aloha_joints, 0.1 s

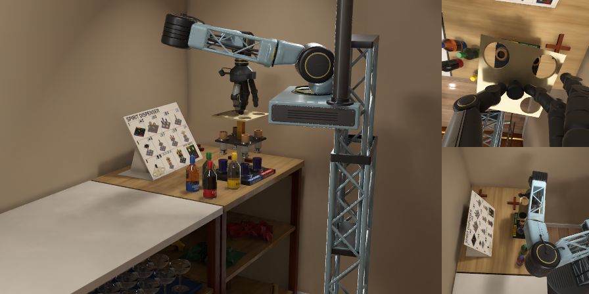R joints -18 78 -88 129 -99 -81 169, 424 -334 312, 1 1 -100, -15 -99 -1, 35, tips 0 -30 176, 30 97 175, 0 28 179, -30 96 175. Torso joints 708. Base. Camera -310 2367 827, 28 -93 -24, -96 -29 1
[-0.311, 1.354, -1.542, 2.245, -1.721, -1.421, 2.944, 0.23, 0.000, -0.030, 0.176, 0.030, 0.097, 0.175, 0.000, 0.028, 0.179, -0.030, 0.096, 0.175, 0.708, 0.000, 0.000, 0.000]

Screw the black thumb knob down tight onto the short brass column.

[-0.310, 1.334, -1.530, 2.242, -1.732, -1.400, 2.626, 0.27, 0.000, -0.035, 0.176, 0.030, 0.097, 0.175, 0.000, 0.032, 0.179, -0.030, 0.096, 0.175, 0.708, 0.000, 0.000, 0.000]
